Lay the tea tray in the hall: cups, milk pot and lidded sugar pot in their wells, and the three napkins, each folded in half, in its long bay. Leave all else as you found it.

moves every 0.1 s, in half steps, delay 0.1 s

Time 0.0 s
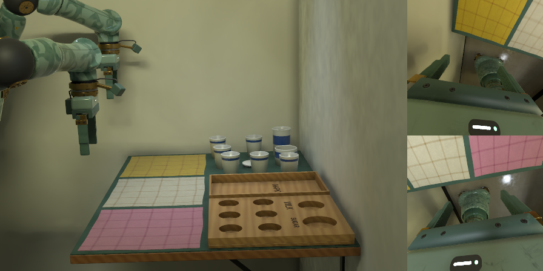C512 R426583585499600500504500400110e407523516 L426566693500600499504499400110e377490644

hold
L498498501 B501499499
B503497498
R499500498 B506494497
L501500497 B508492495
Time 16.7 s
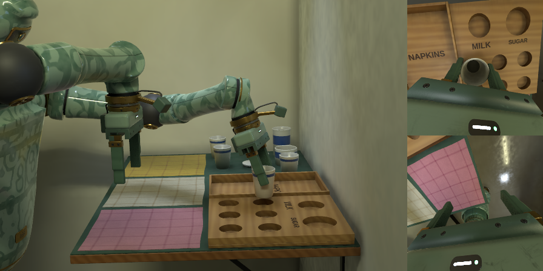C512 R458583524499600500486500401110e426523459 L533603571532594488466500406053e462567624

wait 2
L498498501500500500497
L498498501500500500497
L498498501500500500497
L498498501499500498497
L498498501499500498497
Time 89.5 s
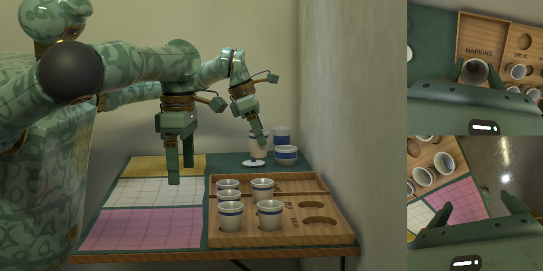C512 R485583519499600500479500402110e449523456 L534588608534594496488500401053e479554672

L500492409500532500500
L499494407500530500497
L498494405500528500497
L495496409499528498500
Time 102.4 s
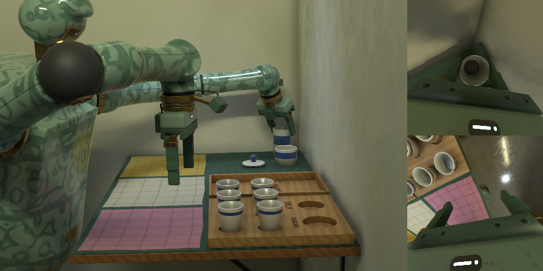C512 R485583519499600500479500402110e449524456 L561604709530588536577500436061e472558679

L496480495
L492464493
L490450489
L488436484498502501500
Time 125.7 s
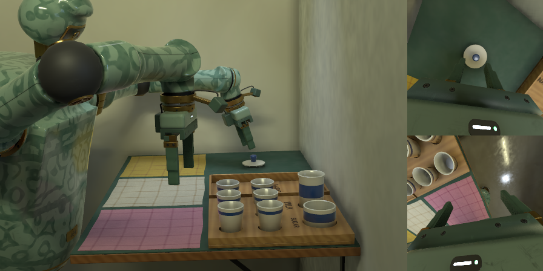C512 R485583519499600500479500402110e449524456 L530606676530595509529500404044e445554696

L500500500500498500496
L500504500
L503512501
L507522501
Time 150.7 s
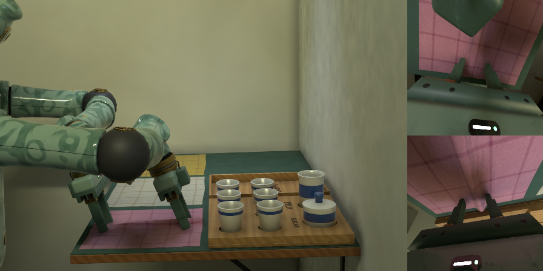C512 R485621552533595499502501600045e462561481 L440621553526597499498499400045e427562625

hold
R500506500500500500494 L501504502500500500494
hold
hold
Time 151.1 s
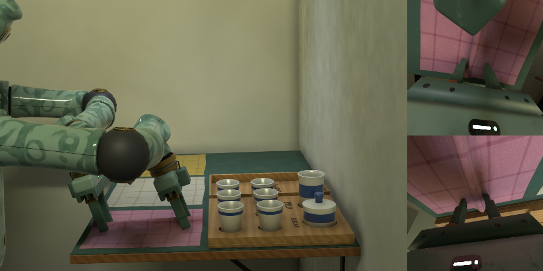C512 R485621552533595499502501600040e462561481 L440621553526596499498499400039e427562625

L500506500
R500504500500500500494 L500506500502500499494
L500504500
R500506500
hold
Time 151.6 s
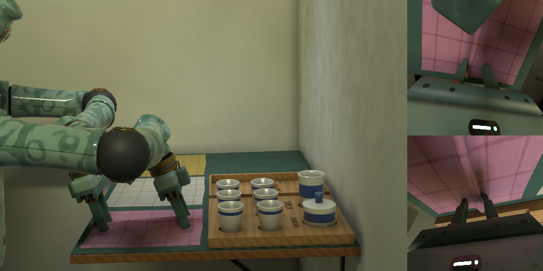C512 R485621552533594499502501600034e462561481 L440620553527596499498500400034e427562625

R500506500500500500494 L501506502501500502494
hold
L501504502
hold
R500506500501500502494 L501504502500500500495
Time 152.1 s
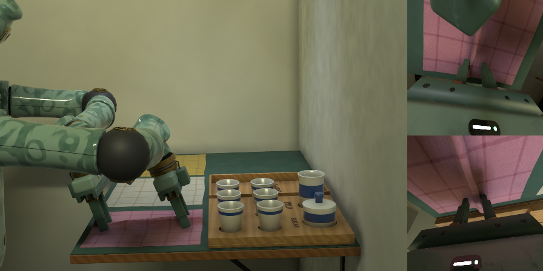C512 R485621552533594499502501600029e462561481 L440621553526597499498500400028e427562625

hold
hold
L501506502
R500504500500500500494 L501506502500500500493
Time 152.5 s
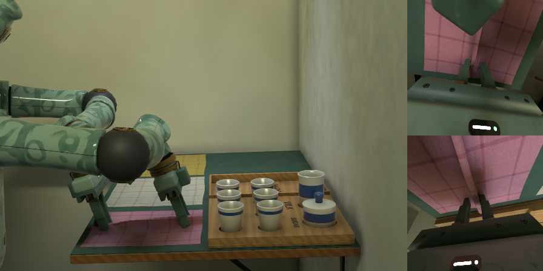C512 R485621552533595499502501600023e462561481 L440621553526597499498499400023e427562625

hold
R500506500 L500504500
hold
R500506500500500500494 L500506500502500499495
hold
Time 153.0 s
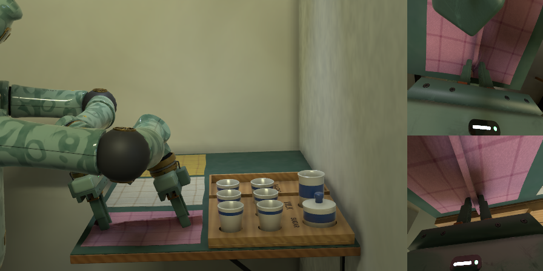C512 R485621552533594499502501600018e462561481 L440621553526596499498499400017e427562625

hold
L501504502
R500506500500500500495 L501504502501500502495
hold
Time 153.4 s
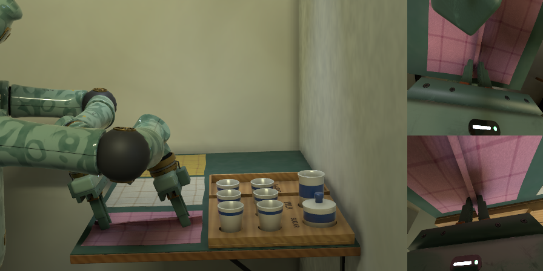C512 R485621552533594499502501600009e462561481 L440620553526596499498500400008e427562625

L500506500500500500500
hold
hold
L498504501
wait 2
L501506502
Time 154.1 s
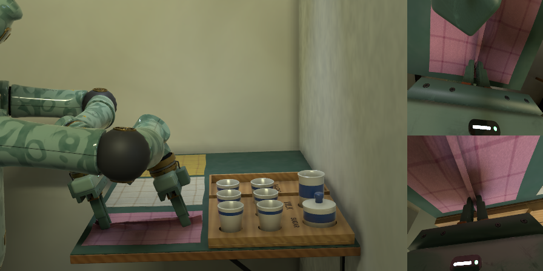C512 R485621552533594499502501600009e462561481 L440620553527596499498500400008e427562625

R500504500
hold
R500506500 L498504501
hold
hold
L500506500
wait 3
L498504501
hold
hold
L501506502
hold
hold
L498504501
hold
L500506500
hold
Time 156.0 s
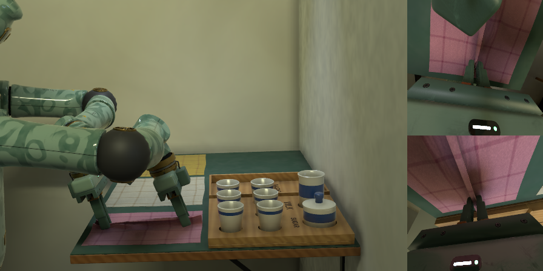C512 R485621552533594499502501600009e462561481 L440620553527596499498500400008e427562625

hold
L498504501
hold
hold
L501506502
hold
hold
L498504501
hold
L500506500
hold
hold
L498504501
hold
hold
L501506502
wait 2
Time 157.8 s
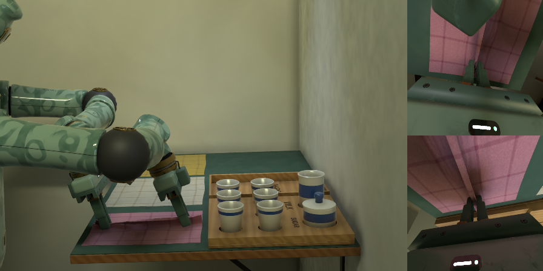C512 R485621552533594499502501600009e462561481 L440620553527596499498500400008e427562625

L498504501
hold
L500506500
hold
hold
L498504501
hold
hold
L501506502
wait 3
R500500500 L500500500
R500494500 L500494500
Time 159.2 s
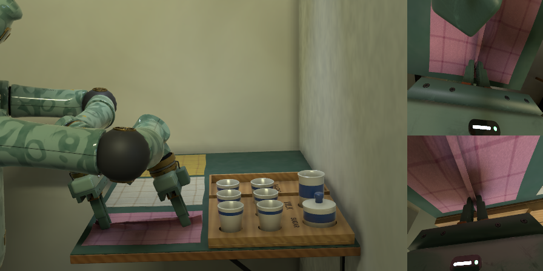C512 R485621552533594499502501600008e462561481 L440620553526596499498500400007e427562625

R500484500 L498484501
R499470498 L498472501
R497460499 L500462500
R497456499 L500456500
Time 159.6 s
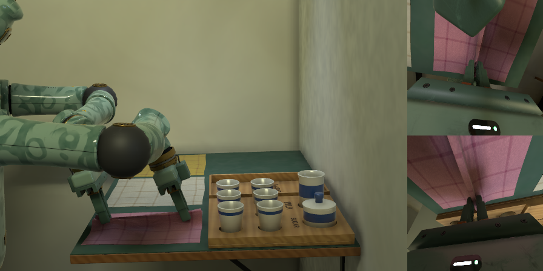C512 R485615551533594499502501600008e463558480 L440615553526596499498500400007e428557625

R500452500 L497450499
R500448500 L498448501
R498444501 L500446500e499464498
R497444499 L500446500e498468501
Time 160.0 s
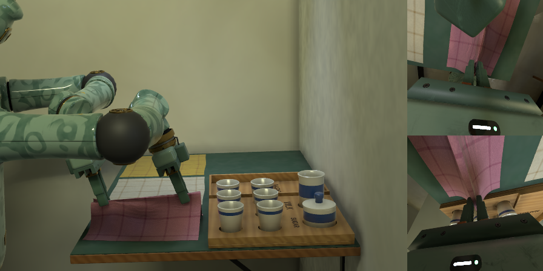C512 R485604552533594499502501600008e463551480 L440604553526596499498500400007e428548625

R499446498 L499446498
R500444500 L499444498
R498446501 L498446501
R498444501 L500444500
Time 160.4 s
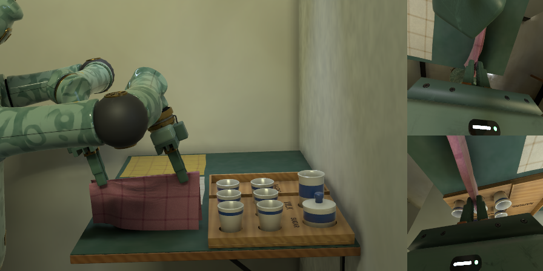C512 R485594551533594499502501600008e462546480 L440593553526596499497500400007e427542625

R498446501 L500446500
R499446498 L497446499e492466497
R499450498 L498450501e492470497
R500454500 L500454500e491470495
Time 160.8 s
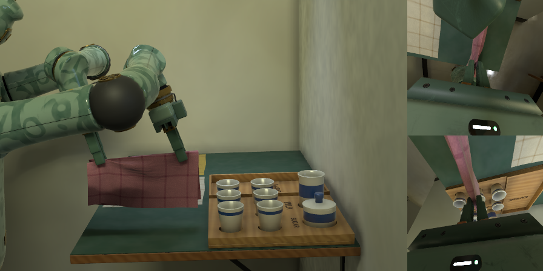C512 R485581551533594499502501600008e461537481 L440580553526596499497500400007e425531625

R498460501 L500462500500498500500e491472495
R498466501 L500468500e492476497
R500478500 L500478500e496486495
R500486500 L500486500
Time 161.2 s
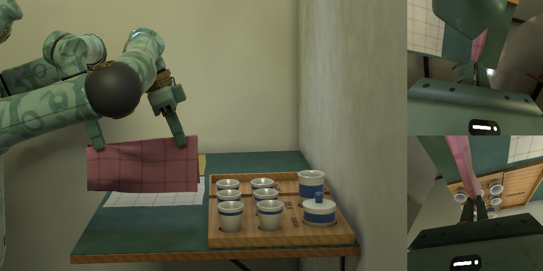C512 R485574552533594499502501600008e460534481 L440574553526596499498500400007e423527625

hold
hold
hold
hold
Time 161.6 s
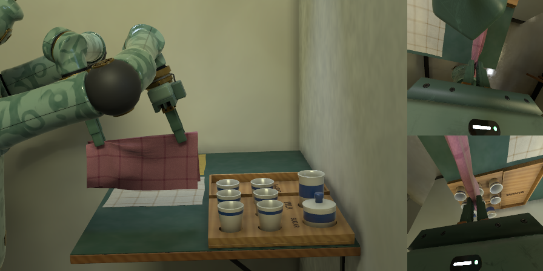C512 R485573552533594499502501600008e460533481 L440573553526596499498500400007e423526625

hold
L497498499
L497500499
hold
hold
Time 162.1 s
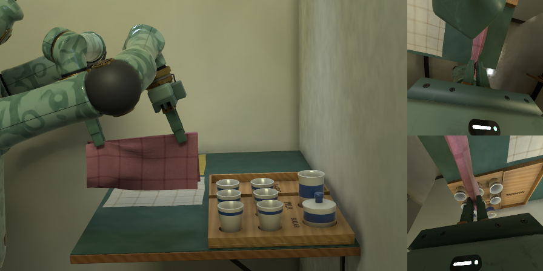C512 R485573552533594499502501600008e460533481 L440573553526596499498500400007e423526625

hold
hold
hold
hold
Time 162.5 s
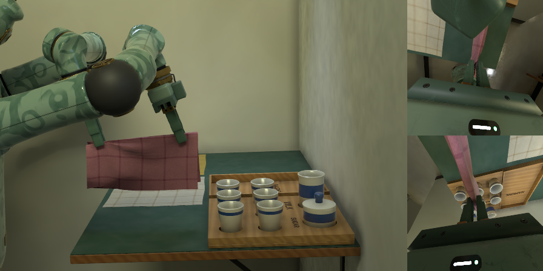C512 R485573552533594499502501600008e460533481 L440573553526596499498500400007e423526625

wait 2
B501501500
B504503500
B506504500
B508506500
B510508500
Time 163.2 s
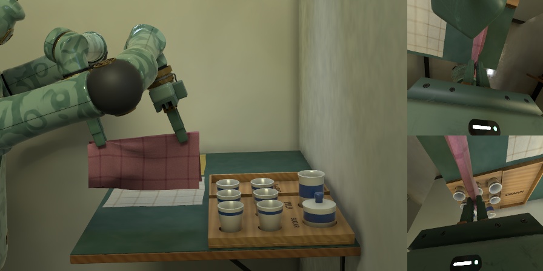C512 R486573553533594499502501600008e462533484 L441573555526596499498500400007e425526627

B512509499
B514510500
B515512500
B517513500
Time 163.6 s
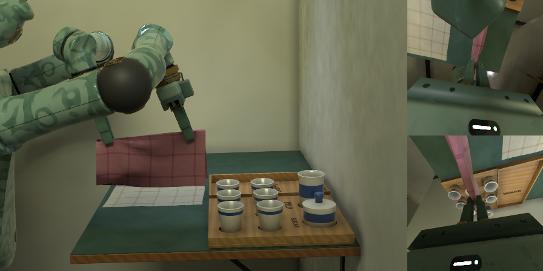C512 R490573558533594499502501600008e465533488 L445573559526596499498500400007e428526631

B518514499
B520515500
B521516500
B521516500
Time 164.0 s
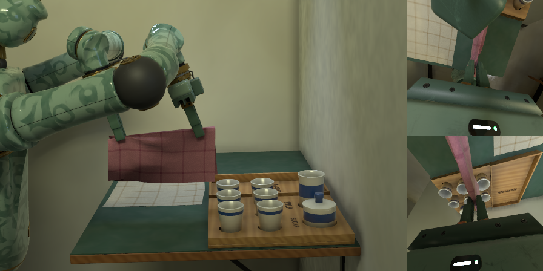C512 R496573567533594499502501600008e472533498 L451573568526596499498500400007e435526642

B522516499
B523517499
B523517500
B523517500
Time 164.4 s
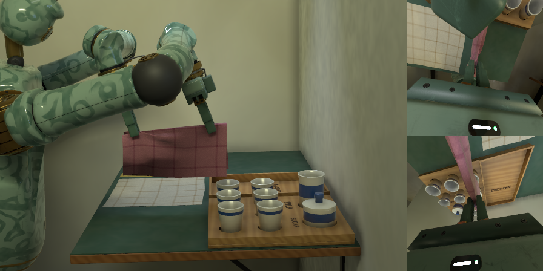C512 R503573577533594499502501600008e479533508 L459573578526596499498500400007e443526651

B522517500
B522517499
B521516499
B520515500
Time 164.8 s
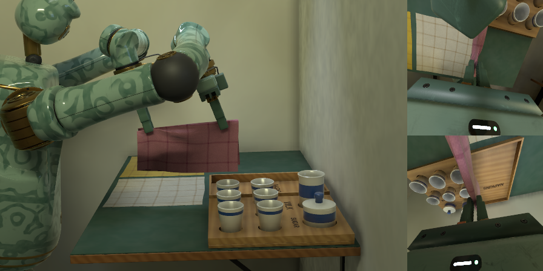C512 R510573585533594499502501600008e485533515 L465573587526596499498500400007e448526659

B520515500
B519514500
B517513500
B515511500
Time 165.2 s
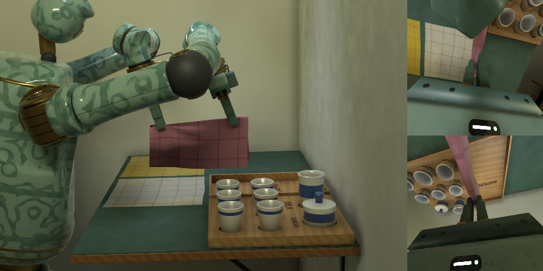C512 R516573594533594499502501600008e491533524 L471573595526596499498500400007e454526667

B513510499
B511509499
B510508500
B508506500
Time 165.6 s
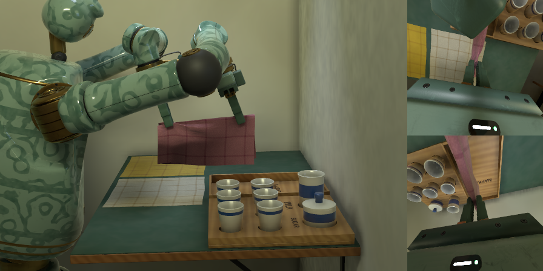C512 R521573600533594499503501600008e496533531 L476573602526596499498500400007e460526674

B505504500
B503502500
hold
hold
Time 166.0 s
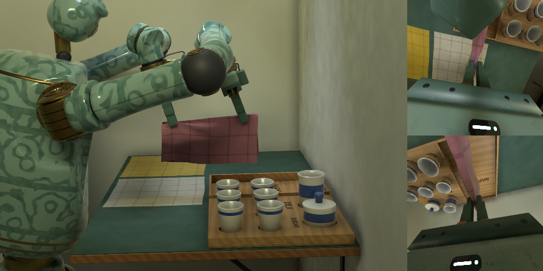C512 R522573602533594498503501600008e497533532 L477573604526596499498500400007e461526676

hold
hold
hold
hold
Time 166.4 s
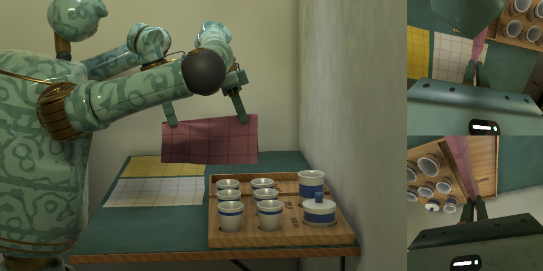C512 R522573602533594499503501600008e497533532 L477573604526596499498500400007e461526676

hold
hold
hold
hold
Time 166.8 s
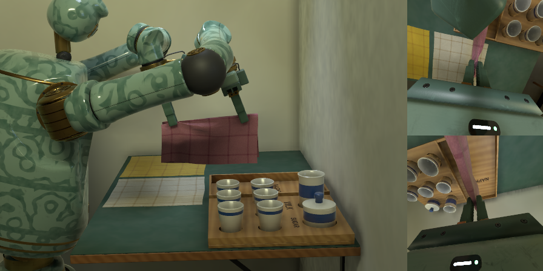C512 R522573602533594499503501600008e497533532 L477573604526596499498500400007e461526676

hold
hold
hold
hold
hold
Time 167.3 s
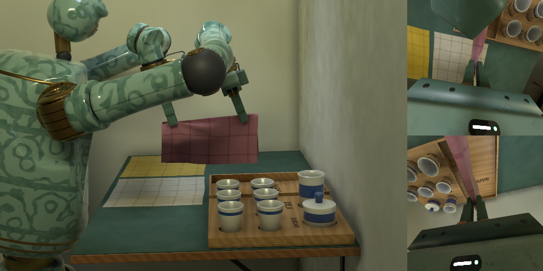C512 R522573602533594499503501600008e497533532 L477573604526596499498500400007e461526676

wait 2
R504500498 L504500498
R510500497 L512500497
R522502494498500501500 L522502494498500501500
R530502492496500500500 L530502490496500500500
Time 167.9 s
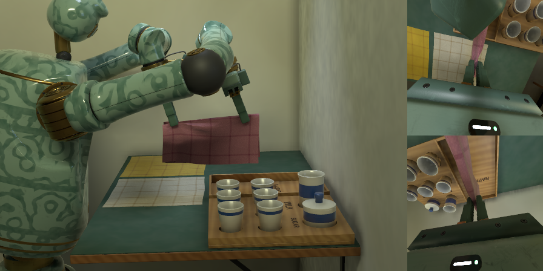C512 R523573602533594499503501600008e497533532 L479573604526596499498500400007e461526676

R539504492493500499500 L539504488493500499500
R544504490491500500500 L543504488491500500500
R546504489488500499500 L547504486487500500500
R545506487486500498500 L548504485484500499500e512546501
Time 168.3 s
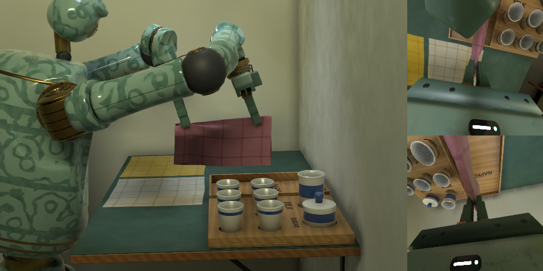C512 R532574600532594494503506600008e497532534 L487574601526596495498495400007e463531675

R545506487484498499500 L547506486484500499500e512550501
R547508486482498500500 L544510485484500499500
R546512484482500500500 L545512482482500500500
R544514485484500499500 L545514482482500500500
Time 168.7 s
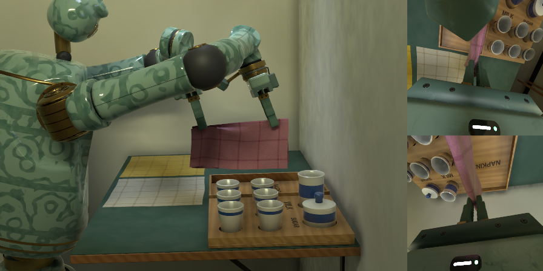C512 R542576597532593483502518598009e498531540 L497576598526595484498483401007e465541674

R542516482487500500500 L542516482484500499500
R540522481488500499500 L538520482487500500500
R533528481491500500500 L532526480490500498500
R527530482493500499500 L528530480495500498500
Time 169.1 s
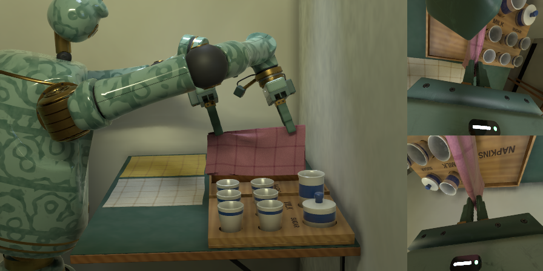C512 R553581593532591472502529596009e499533546 L508581594525593472498471404007e466552672

R520530481 L519530480497500499500
R512528483 L509528482
R505520487 L504522489
R499512494 L501514493
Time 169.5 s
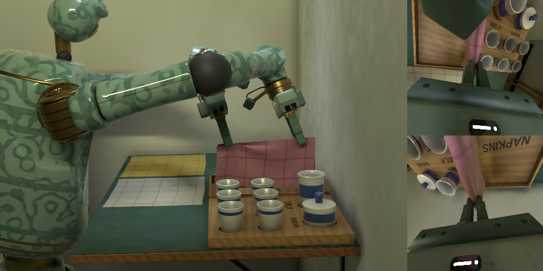C512 R556587590532590470502531595009e500536545 L512587590525592470498470405007e467555669

R497506499
hold
hold
hold
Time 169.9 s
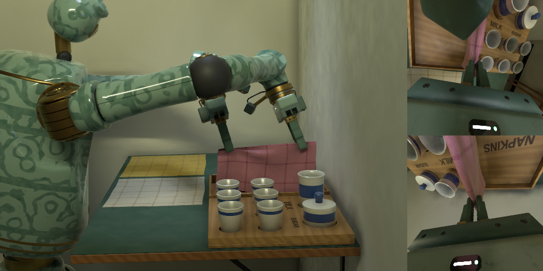C512 R556589589532590470502531595009e500537544 L512589589525592470498470405007e467557668

hold
hold
hold
hold
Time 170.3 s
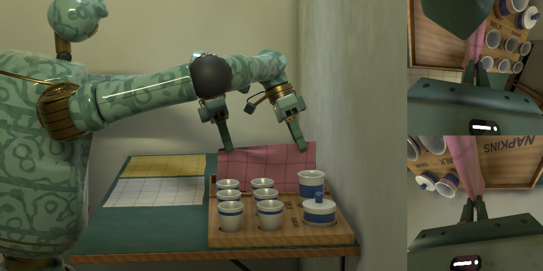C512 R556589589532590470502531595009e500537544 L512589589525592470498470405007e467557668

hold
R500500500 L498502501
R500504500 L498504501
R498510501 L498510501
R497512504 L499514503498500501500
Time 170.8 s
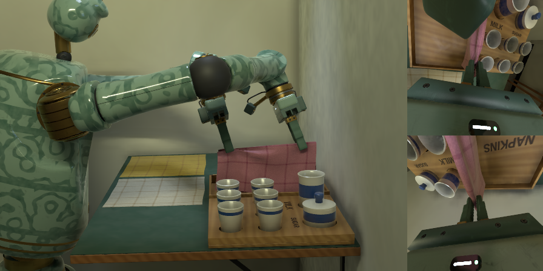C512 R557590589532590470502531595009e500537544 L512589590526592470498470405007e467558668

R499514507 L499516507
R499516512498500501500 L498516510497500499500
R500516513 L499514512
R501514515497500499500 L499514516497500499500
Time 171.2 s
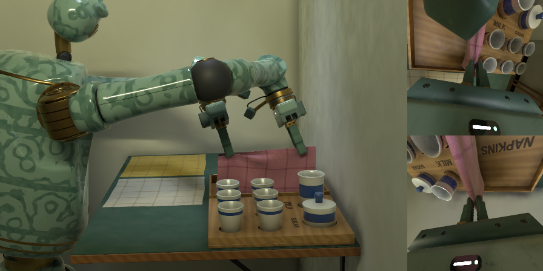C512 R556594591532590469501532595009e501540547 L512593591526591469498468405007e466561671

R499512516497500499500 L500512518
R498510519496500500500 L498510519496500502500
R498510519 L498510519496500500500
R498510519496498500500 L498512519496500500500
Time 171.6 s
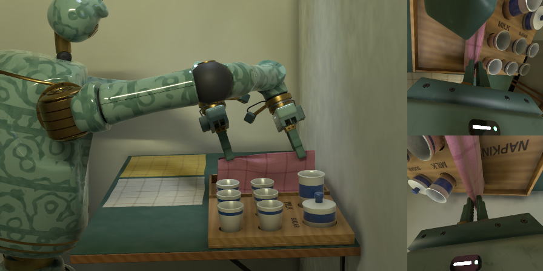C512 R557597594532589467502534594009e501541552 L512596595525591467499466406007e465564676

R500510518 L500512518496500500500
R500512518496500500500 L499512516496500500500
R500512518496500500500 L499510516496500500500
R498512519495500498500 L498510519496500500500
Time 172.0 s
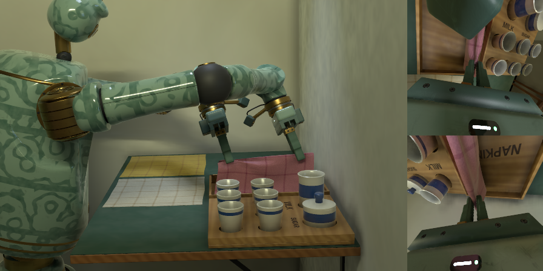C512 R557599598532588464501537593009e501543558 L512599599526590464498463407007e464568680

R498512519495500498500 L500512518494500501500
R497512517496500500500 L500512518494500501500e488526517
R499512516496500500500 L499514516496500500500
R499510516496500500500 L499512516496500500500
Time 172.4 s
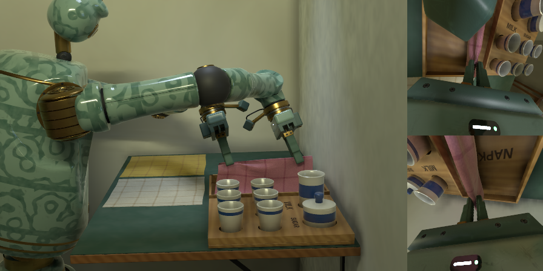C512 R557602602532586461501541591009e500544564 L512602603525588460499459409007e462573685

R499512516496500500500 L500514518496500500500
R500514518496500500500 L499514516496500500500
R498514519496500500500 L499514516494500501500
R497512517496500500500 L499512516494500501500
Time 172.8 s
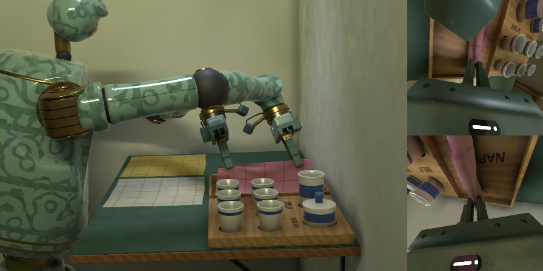C512 R557605606532585458501544590009e498547571 L512605607525587457499456410007e459577689

R498514514496500500500 L499514516496498500500
R500514513496500500500 L498514514496500500500
R499514516496498500500 L498516514
R499514516 L499514516497500499500
